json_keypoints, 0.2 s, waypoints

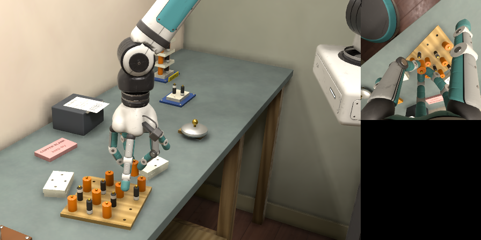R 585 172 110, 0 0 -100, 94 -33 0, 14, tips 0 -15 146, 100 -33 140, 9 13 146, -8 12 145, -100 -33 140. Camera 437 1116 673, 5 -90 -43, -100 -8 5
{"arm": {"points": [585.0, 172.0, 229.8, 569.1, 177.5, 109.8, 601.6, 166.1, 109.9], "thumb": [0.0, -15.0, 145.7], "index": [100.5, -32.7, 139.6], "middle": [9.3, 13.2, 145.8], "ring": [-8.2, 11.9, 145.4], "little": [-99.7, -32.5, 140.0]}}

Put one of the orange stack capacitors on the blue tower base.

{"arm": {"points": [581.6, 121.0, 247.1, 571.8, 124.9, 127.2, 590.6, 117.9, 127.1], "thumb": [0.0, 2.3, 134.7], "index": [100.5, -32.6, 139.8], "middle": [0.3, -0.3, 136.8], "ring": [-0.3, 0.4, 137.4], "little": [-97.1, -31.6, 141.2]}}
